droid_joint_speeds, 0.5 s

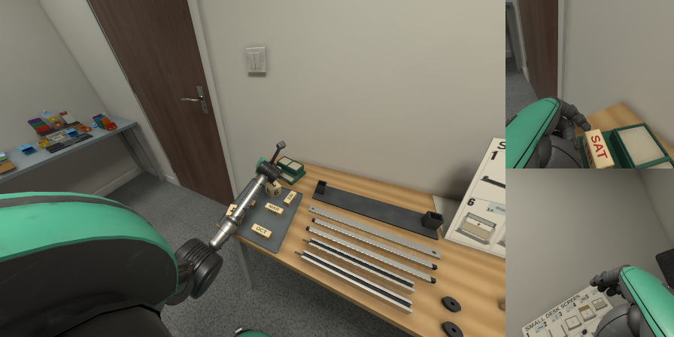R joints -20 8 89 141 104 -62 29, 268 -456 376, 83 50 -24, 56 -74 39, 96, tips 15 -12 123, 21 106 124, 4 106 125, -13 107 122, -28 104 102. L joints 28 12 -1 84 -22 -58 101, 665 361 39, 69 -14 -71, -20 -98 0, 40, tips 16 -9 125, 15 -84 126, 6 -43 73, -10 -40 64, -21 -39 57. Torso joints 221. Base. Head 36 32. Camera 139 53 532, 60 50 -63, 58 -81 -9

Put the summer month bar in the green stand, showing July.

[0.00, 0.00, 0.00, 0.00, 0.00, 0.00, 0.00, 0.00, 0.000, 0.000, 0.000, 0.000, 0.000, 0.000, 0.000, 0.000, 0.000, 0.000, 0.000, 0.000, 0.000, 0.000, 0.000, 0.02, 0.03, 0.00, 0.14, 0.09, -0.13, -0.15, 0.58, 0.000, 0.000, 0.000, 0.000, 0.000, 0.000, 0.000, 0.000, 0.000, 0.000, 0.000, 0.002, -0.001, 0.000, 0.003, 0.000, 0.000, 0.000, 0.000, 0.00, 0.00]
